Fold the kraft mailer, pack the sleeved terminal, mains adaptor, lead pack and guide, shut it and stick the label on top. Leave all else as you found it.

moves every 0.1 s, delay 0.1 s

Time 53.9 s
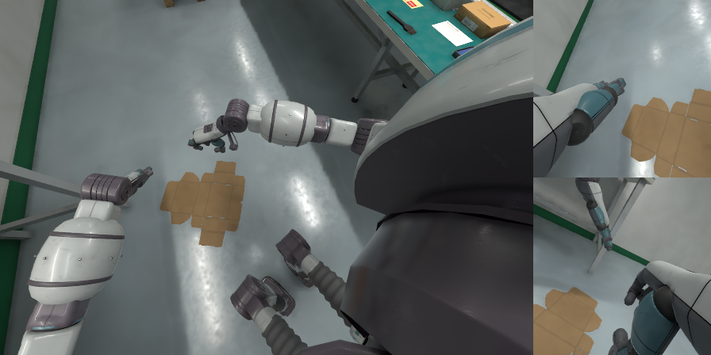C568 R442669348483599501402483507028t524525633i525591635m508555593e588619328 L389677301517597484570477432035t573372592i537323619m506310626e394612175 E455569

R500523500e500523501 L500523500e502528501
R500521500e500523502 L500522500e502528501
R500520500e500523502 L500521500e502528501
R500521501e500523502 L500521500e501528501
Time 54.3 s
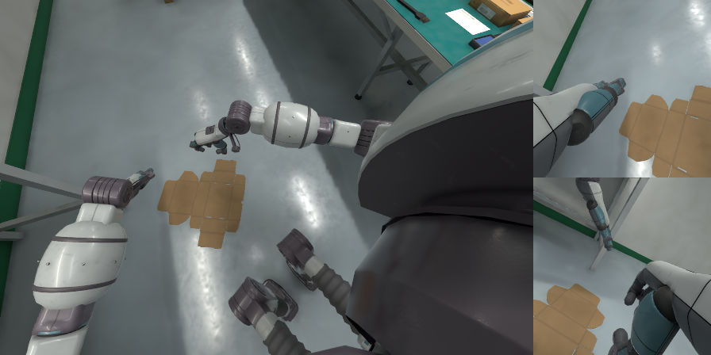C568 R444668346483599501402483507028t524525633i525591635m508555593e590619327 L391676298517597484570477432035t573372592i537323619m506310626e398613173 E455569

R500522500e500523502 L500522500e501528501
R500520500e500523503 L500520500e501528501
R500520500e500523503 L500520500e502529501
R500521501e500523503 L500521500e502530501
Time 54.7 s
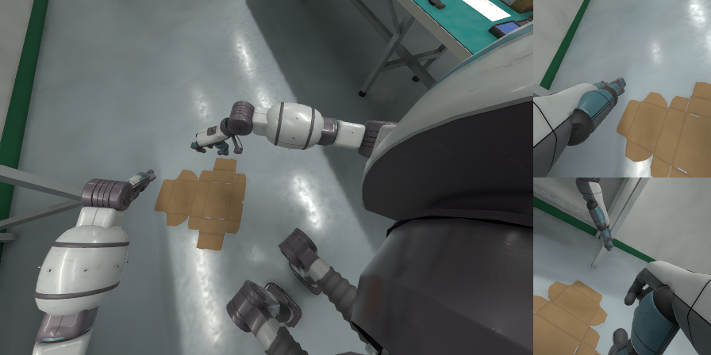C568 R446666343483599501402483507028t524525633i525591635m508555593e593618325 L393674296517597484570477432035t573372592i537323619m506310626e400615171 E455569

R500522500e500524503 L499522501e502530501
R499522500e500524503 L500522501e503531502
R499521500e500524503 L500521500e503531501
R500520500e500523503 L500519500e503530501
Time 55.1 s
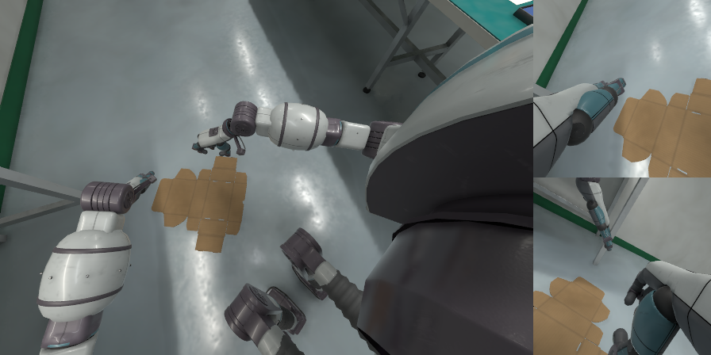C568 R449664341483599501402483507028t524525633i525591635m508555593e596618324 L396672293517597484570477432035t573372592i537323619m506310626e405618168 E455569

R500517500e501522503 L499517500e503529501
R499514500e500521504 L499515501500500501500e503528502
R499512501e500518504 L500512500e503525502
R500509501e501512502 L500509500e505519502
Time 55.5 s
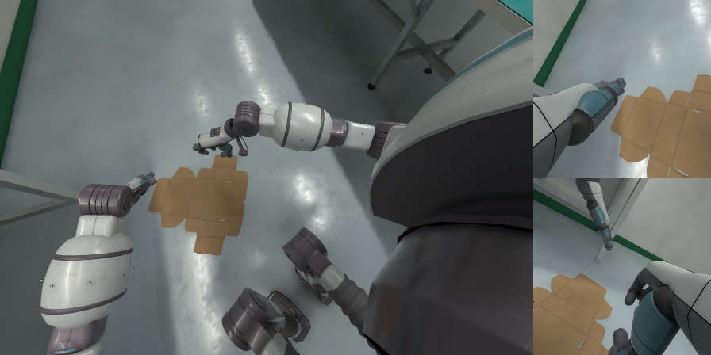C568 R451661339483599501402483507028t524525633i525591635m508555593e598616323 L398669291517597484570477432035t573372592i537323619m506310626e408618166 E455569

R500505500e501506501 L500505500e507513501
Le507507501
R500502500500500500500 L500501500
hold
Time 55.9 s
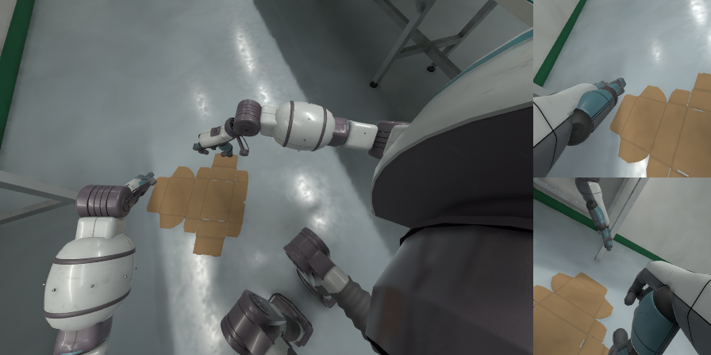C568 R452659338483599501402483507028t524525633i525591635m508555593e599615323 L399667290517597484570477432035t573372592i537323619m506310626e411620166 E455569

R501501500
hold
E502498
E518486
E548464
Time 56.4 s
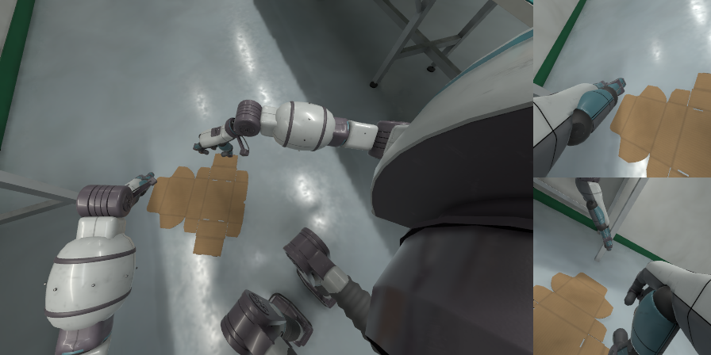C568 R452659338483599501402483507028t524525633i525591635m508555593e599615323 L399668291516597484570477432035t573372592i537323619m506310626e411620166 E455569

E583438
E612417
E626406
E623408
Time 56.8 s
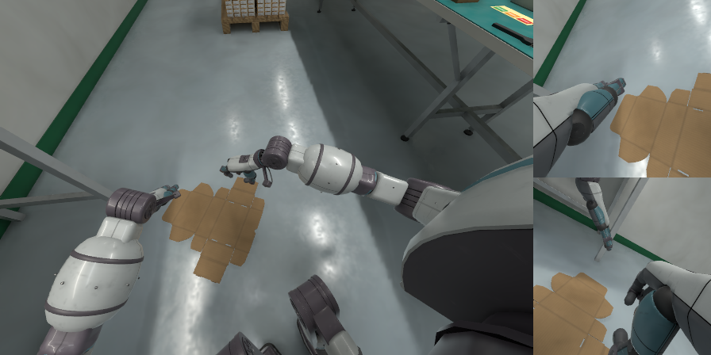C557 R482663344484599506407483533028t524525633i525591635m508555593e619618290 L418671313512597480549477416035t573372592i537323619m506310626e396624190 E471557

E603423
E568449
hold
hold
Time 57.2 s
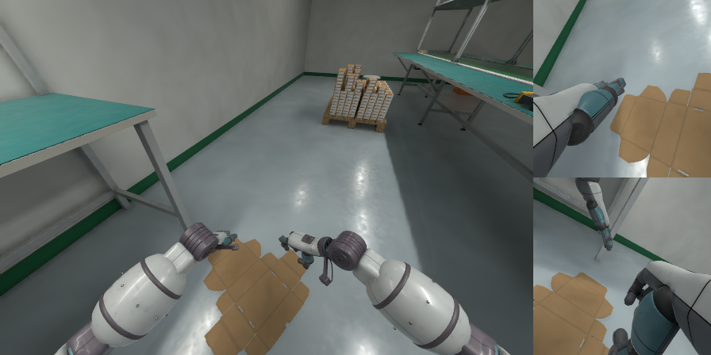C537 R534670338488599512432483571028t524525633i525591635m508555593e633626228 L463678338502597477507477403035t573372592i537323619m506310626e388631237 E497537

hold
hold
hold
hold
R502520493 L507521492
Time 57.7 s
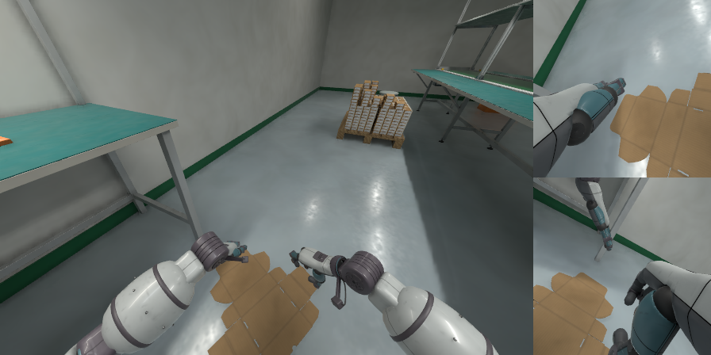C535 R539671336489599513435483574028t524525633i525591635m508555593e633626221 L468679340500597477502477403035t573372592i537323619m506310626e389632243 E500535

R504540485500501500500 L513541484500501500500
R505551481 L517553478
R506549481500501500500 L517550479501501500500
R506548481499501499500 L517551478e511512482
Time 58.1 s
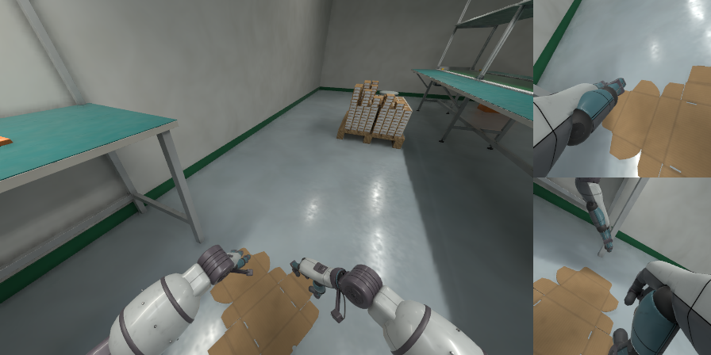C535 R540684331489599513436483575028t524525633i525591635m508555593e632628215 L472692334500597477501477403035t572372592i537323619m506310626e392636237 E500535

R506548481 L517550479500501500500
R506548482 L516550480
R506549481500501499500 L516550479501501500500
R506548482 L517550479501501500500
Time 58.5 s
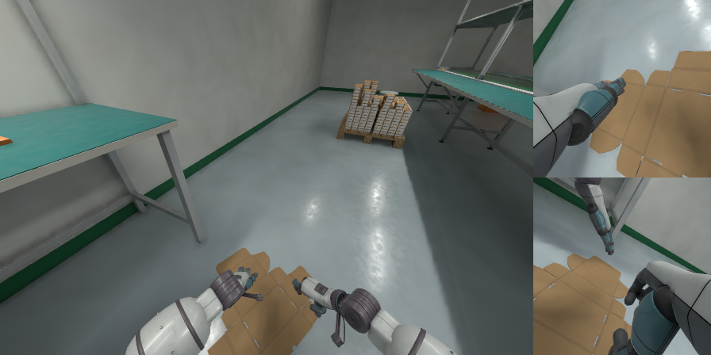C535 R543704323490599512436484575028t524525633i525591635m508555593e630630208 L479713325500597477500477403035t573372592i537323619m506310626e398641230 E500535

R506549481499501499500 L516550480e517510487
R506548482 L515549482e517509490
R505547482499501500500 L512547483501501500500e517509491
R504542487500501499500 L509542489e516508494
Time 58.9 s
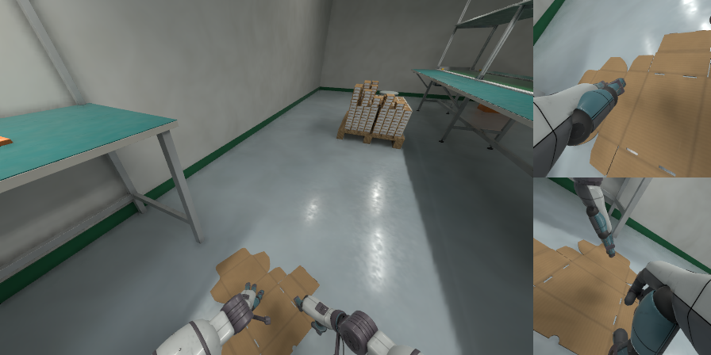C535 R545725315491599511437486576028t524525633i525591635m508555593e627633203 L486734317499597477499477403035t572372592i537323619m506310626e406646225 E500535

R502536493 L503535496
R500530498 L500526500
R500526502 L499518500
R499525503 L500514501
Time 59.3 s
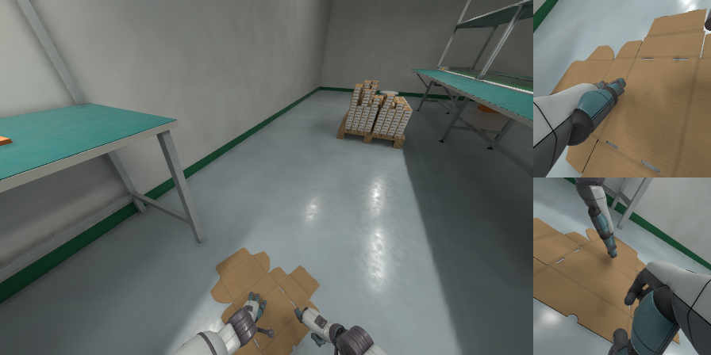C535 R546740311491599511438486577028t524525633i525591635m508555593e623635204 L488749314499597477498477403035t573372592i537323619m506310626e412648224 E500535

R498523503 L500512500
R498515502 L500508500
Lm501501501
hold
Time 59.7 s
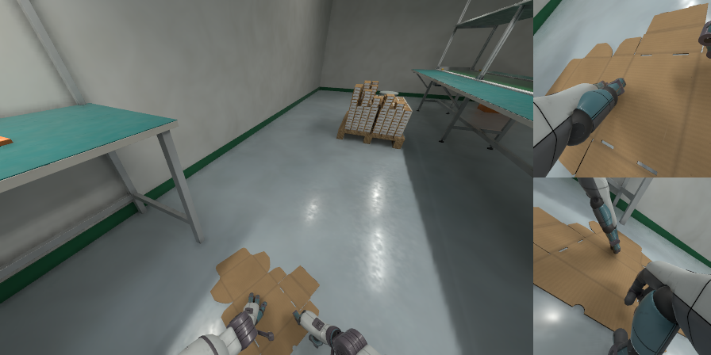C535 R545749313491599511437486577028t524525633i525591635m508555593e620637209 L488753314499598480498480402036t573372592i537323619m506309624e414649223 E500535

L499504500
E500502
Lm501501502 E500518
Lm502502502 E500545
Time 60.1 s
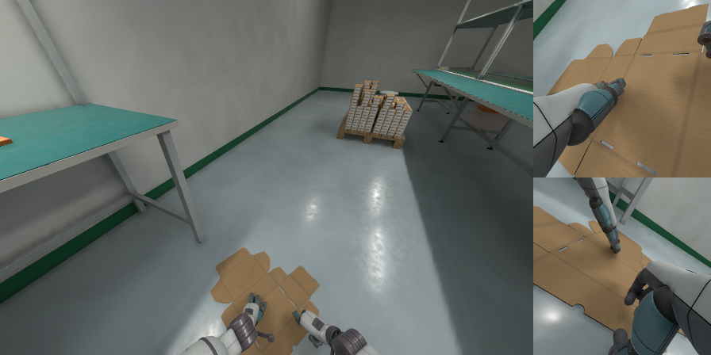C535 R545749313491599511437486577028t524525633i525591635m508555593e620637209 L488754314499598481498481402036t573372592i537323619m506310625e414649222 E500535

E500570
Lm502502502 E500577
E500560
hold
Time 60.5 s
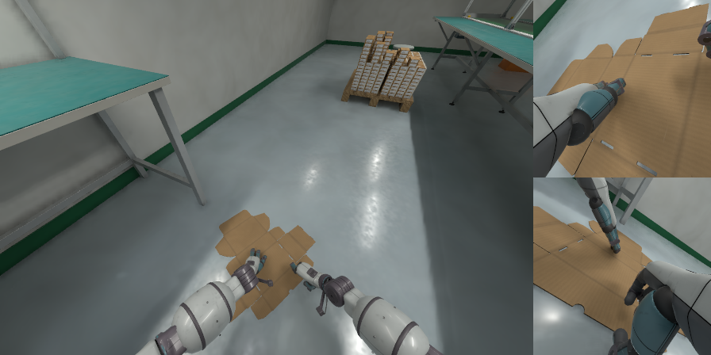C548 R546745315491599511438486577028t524525633i525591635m508555593e620632211 L488749317499598481498481402036t573372592i537323619m506310625e414644225 E500548

hold
Lm502502503
hold
hold
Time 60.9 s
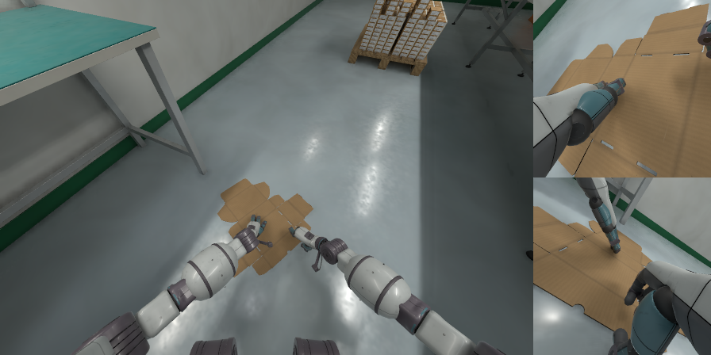C555 R546742317491599511438486577028t524525633i525591635m508555593e620630213 L489746319499598481498481402036t573372592i537323619m506310625e414642227 E500555

hold
R498506501500501500500 L499505500
R496512503 L499506500
R495513504 L499508500
R497511504 L499509500
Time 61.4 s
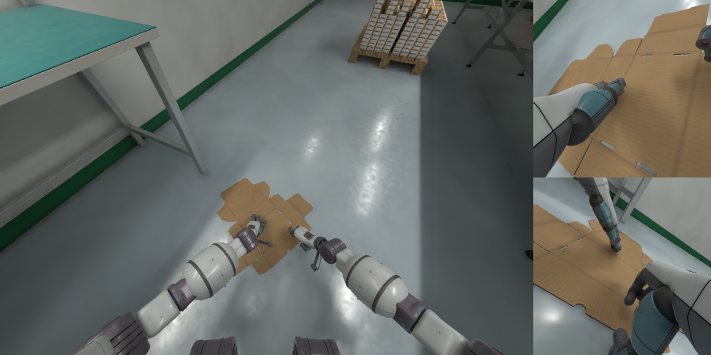C555 R545744317491599511438486577028t524525633i525591635m508555593e618631214 L489747319499598482499482402036t573372592i537323619m506310625e414642226 E500555

R498510502 L499509500
R499509500 L499510500
R500505500
R500503500 Lm502503503
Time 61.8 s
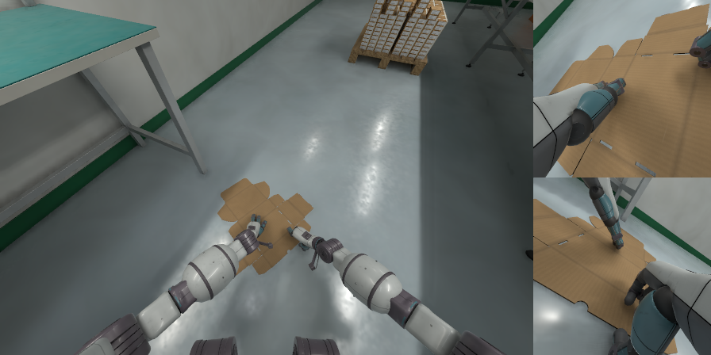C555 R544748318491599511438486577028t524525633i525591635m508555593e617632217 L489748319499599484499484401036t573372592i537323619m506309625e415642225 E500555

hold
Lm502504504
Rt500499501
R498503502
R496503503 Lm502505505
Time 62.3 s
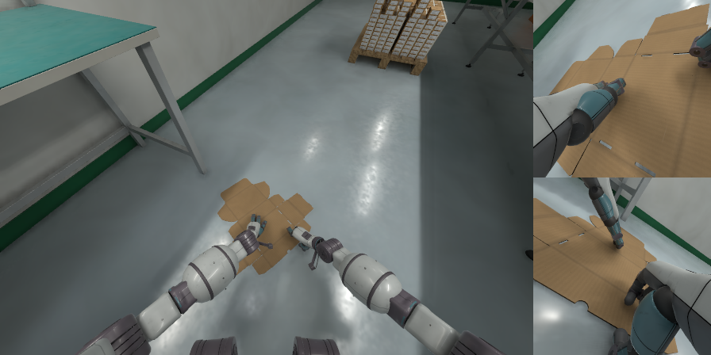C555 R544748318492599511438486577028t524525633i525591635m508555593e616632217 L489748319499599485499485401036t573372592i537323619m506310624e415642225 E500555

R495503505 Lm502505506
R495503505
R495503505 Lm502503505
R494503506 Lm502505507
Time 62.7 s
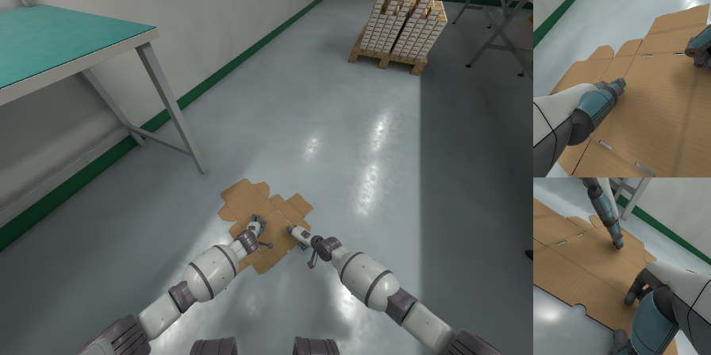C555 R543748320492599510438487578029t524524633i525591635m508555593e615633218 L489748319499599485499485401036t573372592i537323619m506310624e415642225 E500555

R493503507t500502500
R493503506
R494504505 Lm503508509
Rt500504499
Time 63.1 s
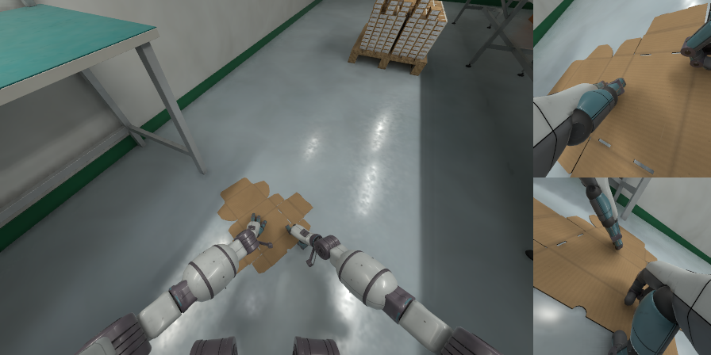C555 R542748321493599510438488578030t524522634i525591635m508555593e614633219 L489748319499599484499484401037t573372592i537323619m505307622e415642226 E500555

Lm504509510
Rt499505499
R495503503 Lm504510510
R495501503502500502500 Lm504509510
R496498502503500503500t499506498 Lm504511511
R496495502503500503500
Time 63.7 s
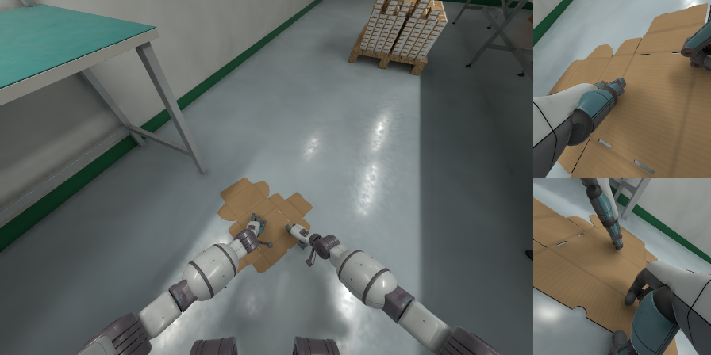C555 R542748321493599510438488578030t524522634i525591635m508555593e614633219 L488748320499599484499484401037t573372592i537323619m506308622e415642226 E500555

R497493502503500503500t501506497 Lm504511512
R497491502504500503500t502506497
R497490501504501504500
R497490501504501504500
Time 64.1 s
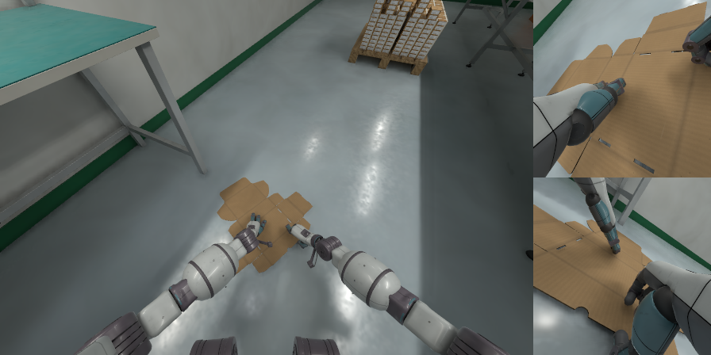C555 R542746321489598514438482577029t523524634i525591635m508555593e617632218 L488748320499599484499484401037t573372592i537323619m506307621e415642226 E500555

R497491502504500503500t502505498 Lm504512513
R500496500t500498501 Lm504512514
R500499499501500501500t500496502
Lm504513515
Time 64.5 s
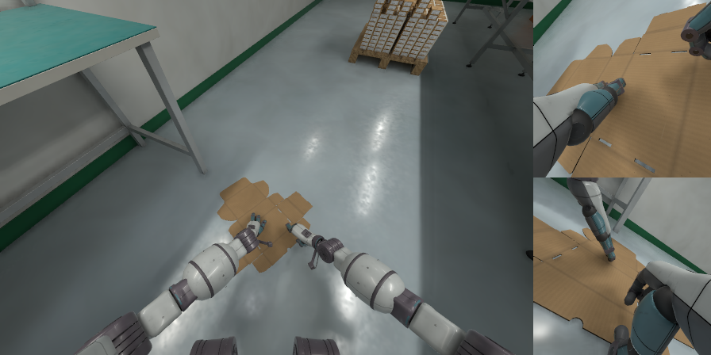C555 R541742322486597519440476576024t525529632i525591635m508555593e619630217 L488748320499599483499483401037t573372592i537323619m506307621e415642226 E500555

Lm504515516
Rt500499500 Lm505516516
Lm505516516
Lm505516517
R501502500 Lm505516517
Lm505517517
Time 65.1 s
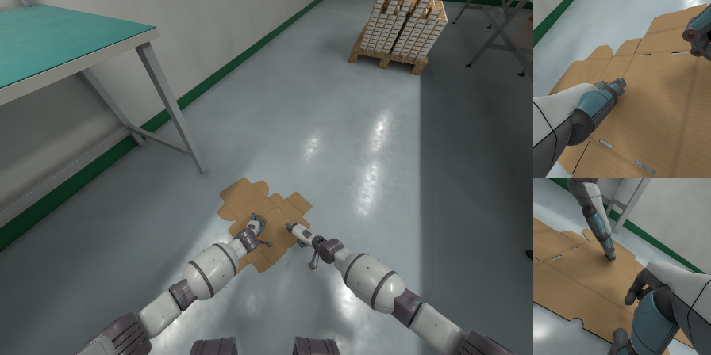C555 R541742322485597519440476576028t524525633i525591635m508555593e619630218 L488748320499599484499484401036t573372592i537323619m506309623e415642226 E500555

Lm505515515
Lm505515515
Lm505516516
R500494498 L500501494
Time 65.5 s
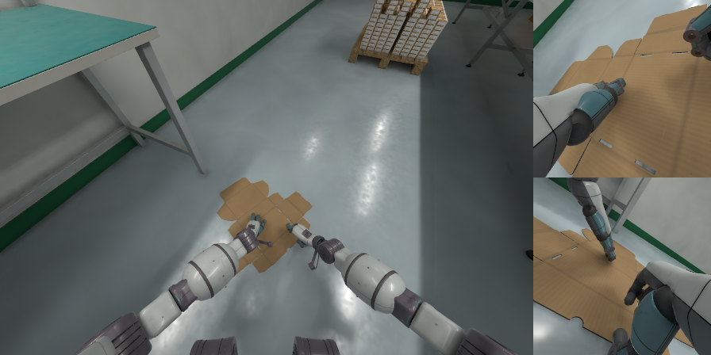C555 R541742322485597519440475576028t524525633i525591635m508555593e620630218 L488748320499599484499484401036t573372592i537323619m506309624e415642226 E500555

R500483494501500501500 L500489494m505517516e490495510
R502476489504500503500 L500481495494498499500
R503477485507500506500 L498480496497492500500m502513511
R504481483508499507500 L495482494500487501500m498497497
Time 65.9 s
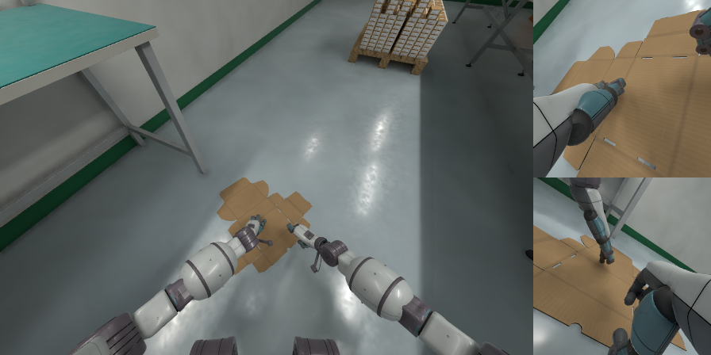C555 R541735319482596523441471575028t524525633i525591635m508555593e622629212 L488742318500598481502481402028t573372592i537323619m511325639e412641226 E500555

R505483481509499508500 L491483492502485502500m496490491
R505484478509500508500 L486485488504484502500m496488489
R506486474509500508500 L482486485505483502500m498490490
R506487471509500508500 L477488481505483502500e497500469
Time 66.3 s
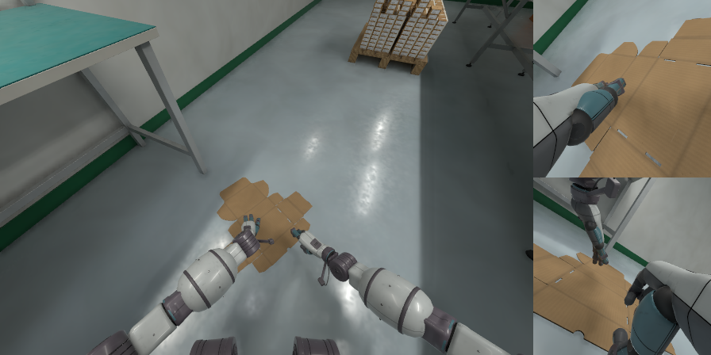C555 R543727311472590534444456570028t524525633i525591635m508555593e632621209 L484735315502599486524486404033t573372592i537323619m507315631e413643217 E500555

R506488469509499507500 L473488479505483503500e493498468
R506489468508499507500 L468489475505483503500e492496465
R506490468508500507500 L465490471505483503500e490495461
R506490468508500507500 L462491468505484503500e488492460
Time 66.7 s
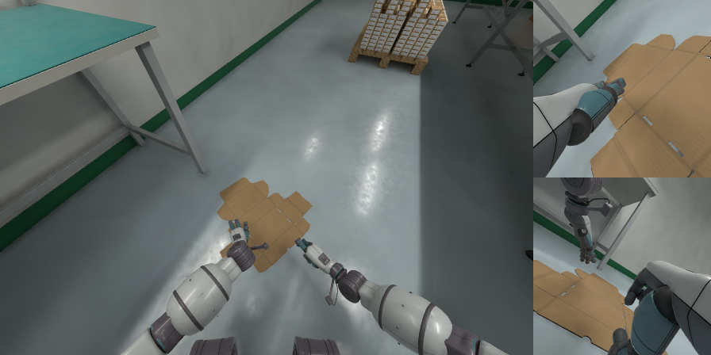C555 R545722299464582545448442563028t524525633i525591635m508555593e639615203 L472730306502600494547493412035t573372592i537323619m507311626e411642203 E500555

R506492467507500506500 L461493467505485503500e487490461
R505493475505500505500 L468494475503489502500e490491470
R502497487 L484498487501494501500e496496485
R501500497501500501500
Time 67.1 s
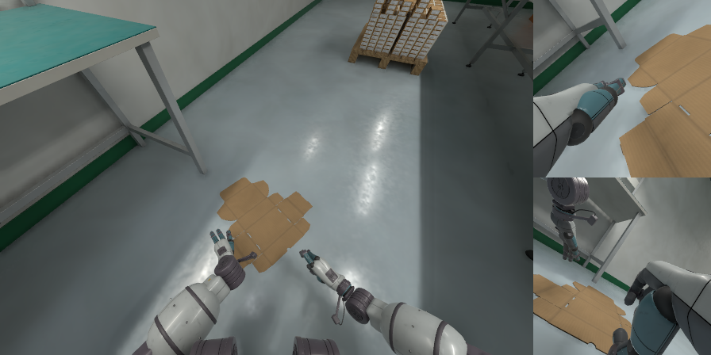C555 R547718288458575552453433558028t524525633i525591635m508555593e642612198 L458728295501600500563499422035t572372592i537323619m507311626e406638188 E500555

L500500500500500501500
hold
Lt504502501i500502503
Lt522522514i498510512m499508508
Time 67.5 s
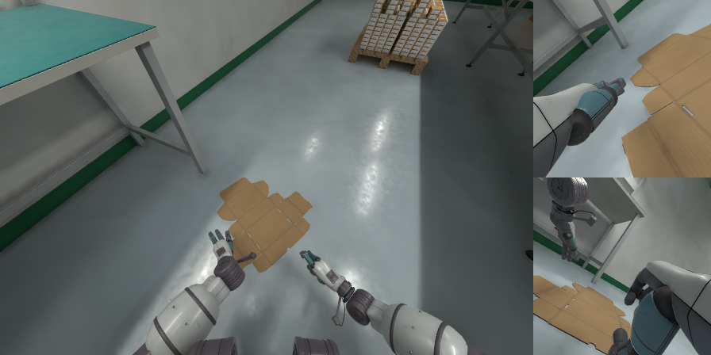C555 R547718287458574552453433558028t524525633i525591635m508555593e642612197 L458727294500600500563500423035t573372592i537323619m507311626e406638187 E500555

Lt526556536i495528525m499523518
Lt500591554i493540529m499542525
Lt448608549i495530519m500539518
Lt431585528i497519510m500533510
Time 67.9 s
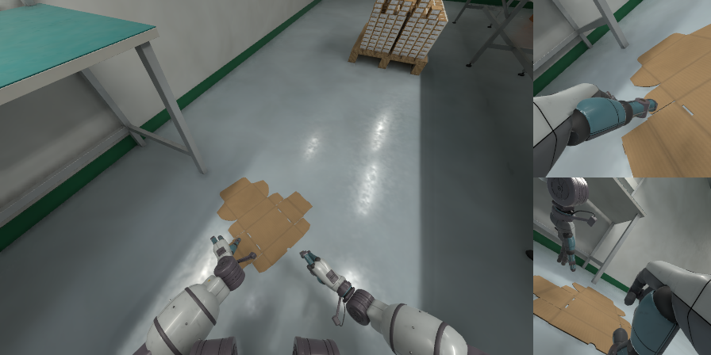C555 R547718287458574552453433558028t524525633i525591635m508555593e642612197 L458727294500600500563500423072t592442638i531356647m506344649e406638187 E500555

Lt444550506i499510504m500519503
Lt477523497
Lt488511497
Rt500499501i500502502
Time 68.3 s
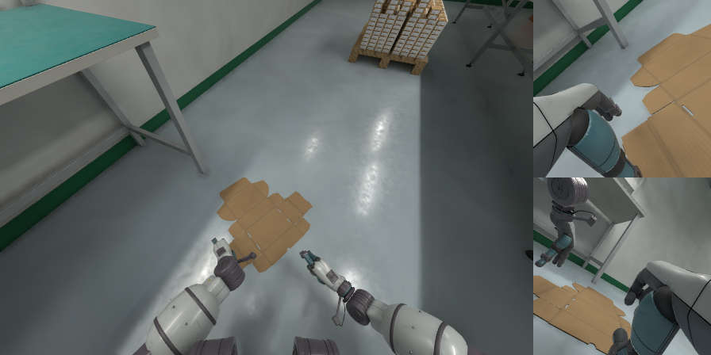C555 R547718287458574552453433558028t524525633i525591635m508555593e642612197 L458727294500600500563500423119t527510653i530372654m506369654e406638187 E500555

Rt500494510i500509512m500501514
Rt501480519i501523519m498514539
Rt500470518i503530515m497550556
Rt500469508i505523506m498565545
